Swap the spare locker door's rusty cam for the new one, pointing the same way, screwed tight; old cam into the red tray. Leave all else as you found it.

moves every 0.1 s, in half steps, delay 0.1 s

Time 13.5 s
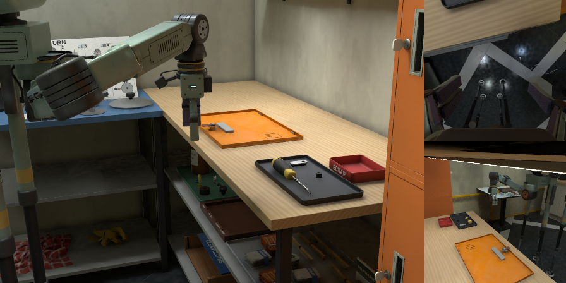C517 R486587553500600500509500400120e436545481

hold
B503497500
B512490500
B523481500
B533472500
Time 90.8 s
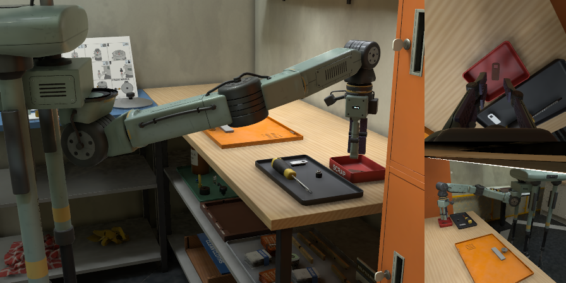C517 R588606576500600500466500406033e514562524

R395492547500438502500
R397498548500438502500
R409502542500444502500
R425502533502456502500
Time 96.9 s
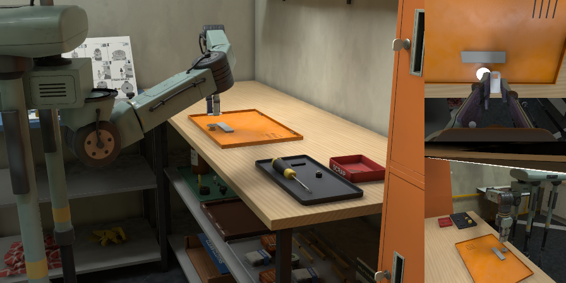C517 R497603682500600499530499405019e496558594

R491524517
R499520504
R502512500
hold
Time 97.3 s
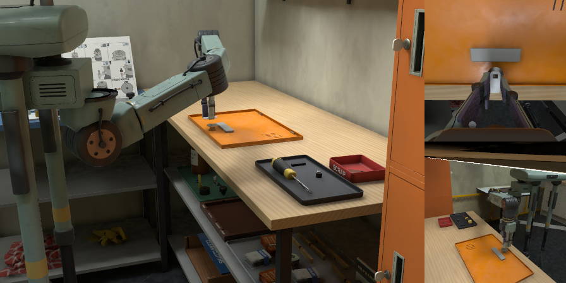C517 R495608685500600500530500405019e496560596

R500502498
hold
hold
hold
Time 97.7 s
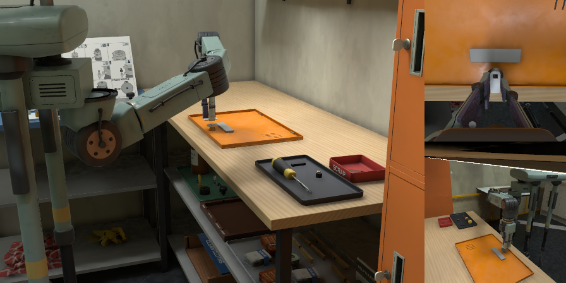C517 R495608685500600500530500405019e496560596

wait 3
R498502500
R496506499
R496508499
R496508499
R494508499
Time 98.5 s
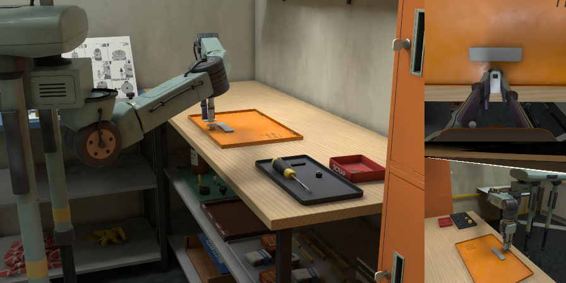C517 R494609685500600500530500405019e496561595

R494508497
R496510497
R498510500
R498508502
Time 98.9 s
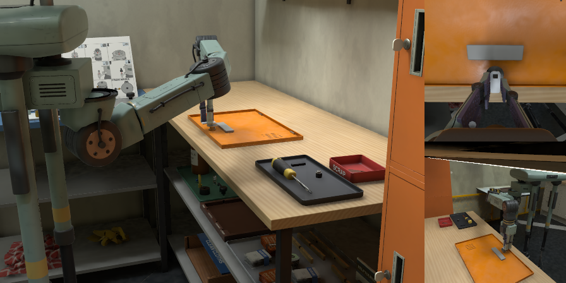C517 R494612685500600500530500405019e497562595

R498504500
R500502500
R500504500
R500504500
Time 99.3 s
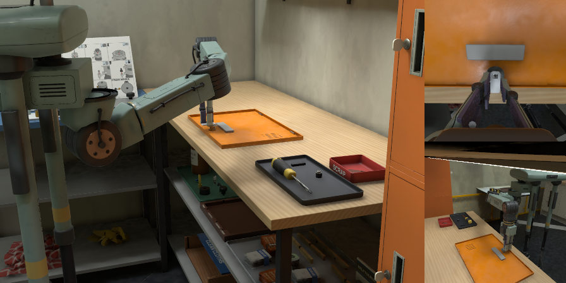C517 R493613685500600500530500405019e497562595

R500502500
R500502500
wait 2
R500502500500500500510
hold
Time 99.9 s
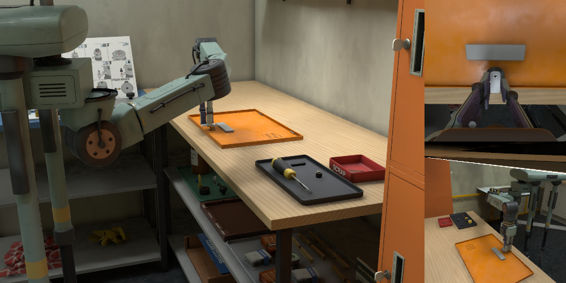C517 R493613685500600500530500405019e497562595

hold
hold
R500500500
R500494500
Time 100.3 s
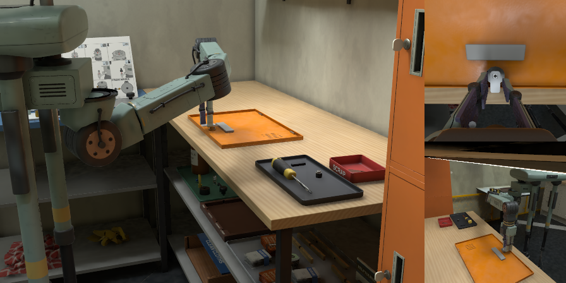C517 R493613685500600500530500405029e497562595

R500486500
R500476500
R500468500
R502460498
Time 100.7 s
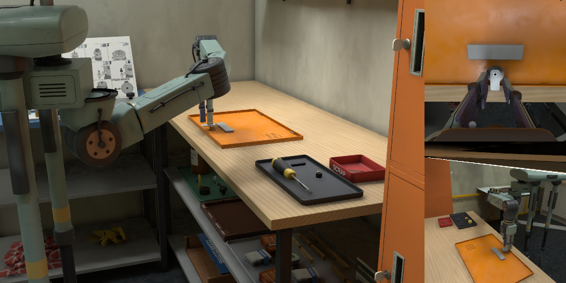C517 R493609685500600500530500405029e496560595

R515462474
R538470438500502500500
R556482409500504500500
R564490396500506500500
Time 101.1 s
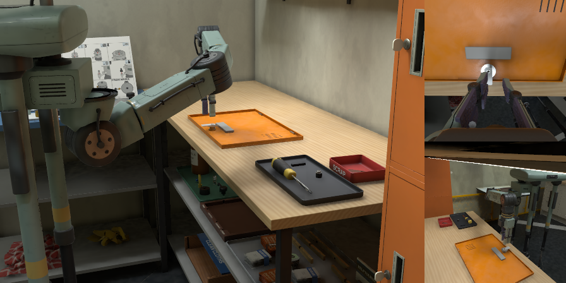C517 R499602676500600500529500404029e503556583

R565496394e544486396
R564500396498504502500
R565500392498506502500
R565500392498506502500
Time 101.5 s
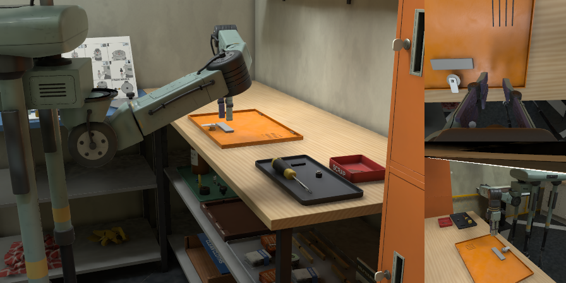C517 R513601653500600501526500403029e511554560

R565500394498504502500
R565500394498504500500
R563502394500506500500
R565500394
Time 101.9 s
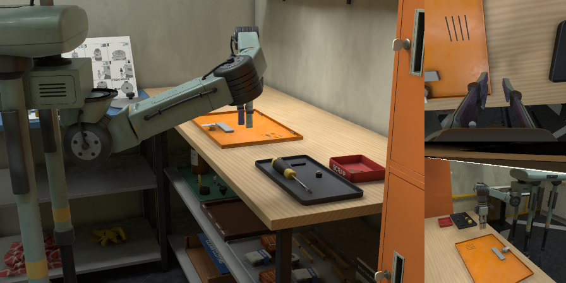C517 R527601629501600500522500402029e514555538

R565500394498504502500
R565500394498506502500
R565500394498506500500
R565502394498504500500
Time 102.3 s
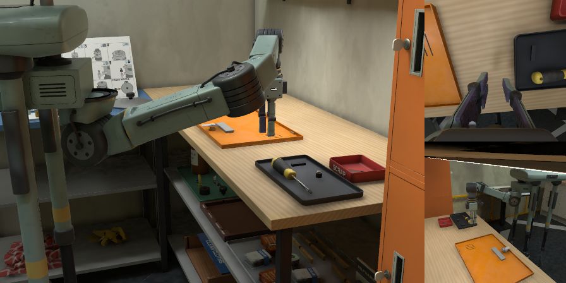C517 R542601606500600501518501402029e512557520

R562502398498504500500
R562502398500506500500
R562504400
R559506403498504500500
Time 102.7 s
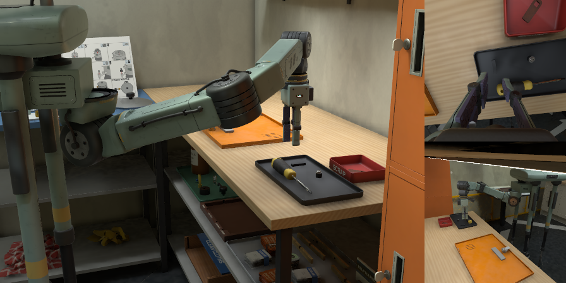C517 R556601583500600501515501401029e508560507

R547512421498504500500
R536520442
R520524467
R509524487
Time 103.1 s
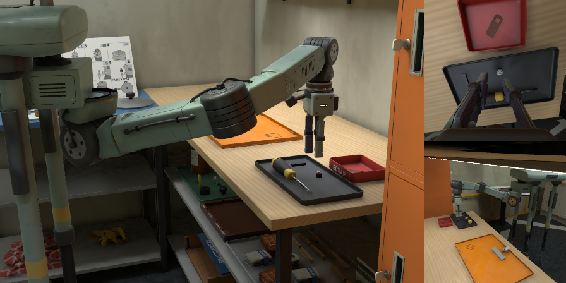C517 R565605568499600500513500401029e507562501

R502520498
R500514502
hold
hold
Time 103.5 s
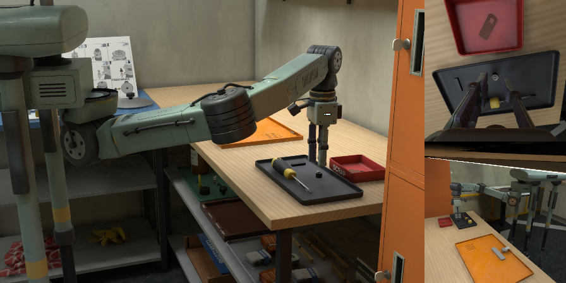C517 R566608567500600500513500401029e507564500

R500500500
hold
hold
R500500500500502500500
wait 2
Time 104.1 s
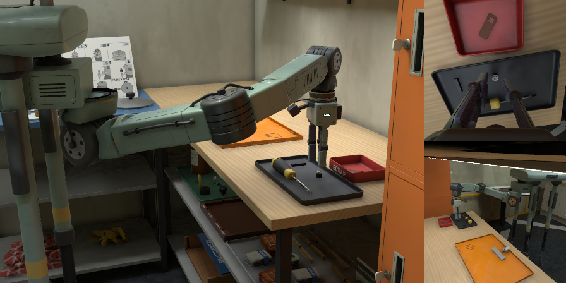C517 R566608567500600500512500401029e507564500

R500506500500500500482
R498514500
R498518500
R500518500
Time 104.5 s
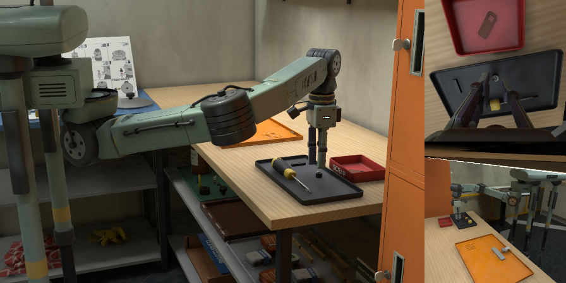C517 R565611567500600500512500401015e507565500

R500516498
R500514498
R500510500
R500506500
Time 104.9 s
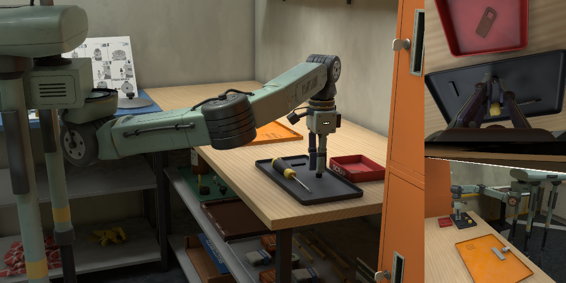C517 R565614567500600500512500401011e507567499

R500504500
hold
hold
hold
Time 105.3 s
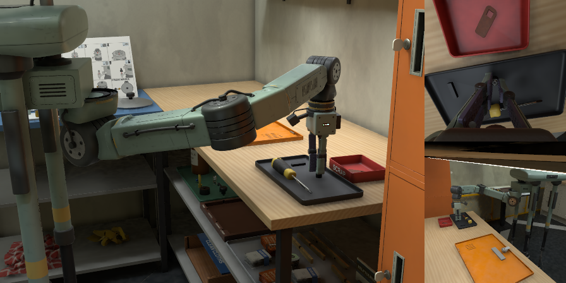C517 R565614567500600500512500401011e507567499

R500500500500500500495
hold
hold
hold
R500502500
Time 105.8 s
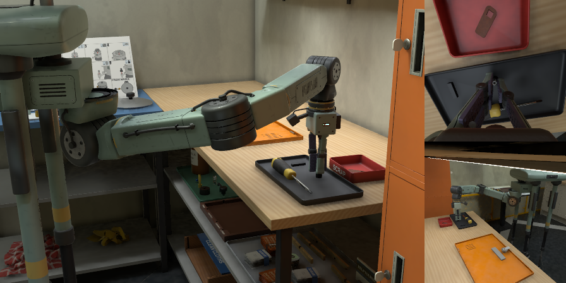C517 R565614567500600500512500401007e507567499

hold
hold
R500498500
R500494500
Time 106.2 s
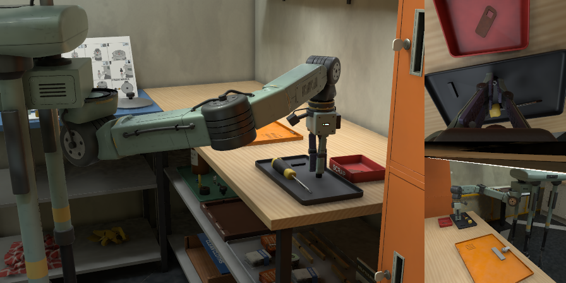C517 R565614567500600500512500401007e507567499

R500486500
R500480500
R500474500
R500468502
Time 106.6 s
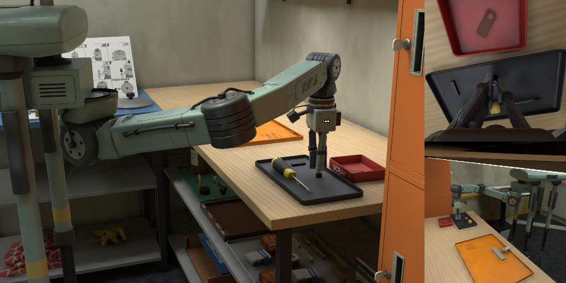C517 R565611567500600500512500401007e507565500

R497464507500498500500
R490464519500494500500
R472472552500484500500
R455484585500476500500
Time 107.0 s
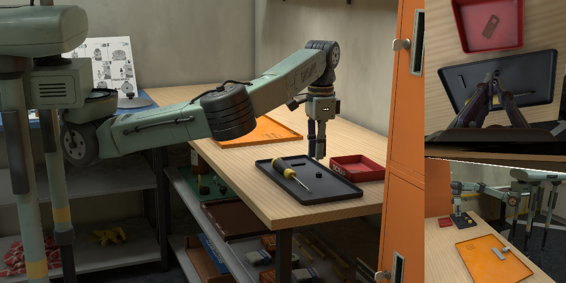C517 R564603570500600500515500401007e507561503

R446490604500470500500
R441492607500468500500
R441496607500468500500
R441498609500470500500
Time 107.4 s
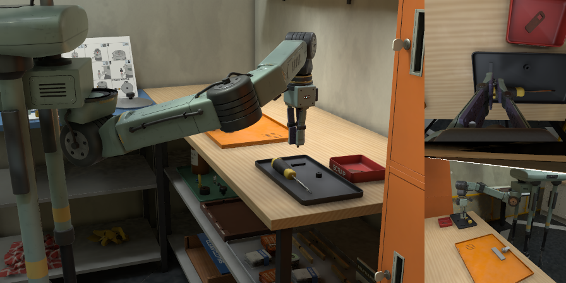C517 R552601592500600500537500407007e512559516

R441500609500470500500
R441500609500468500500
R443500609502468500500
R443500607502470500500
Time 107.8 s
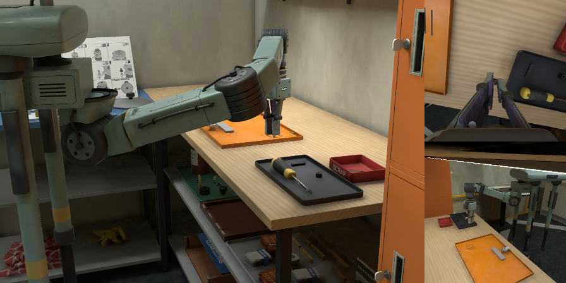C517 R539601616500600499558499419007e515559534

R441500609502468500500
R443500605500470500500
R441500605500470500500
R441500609502468500500
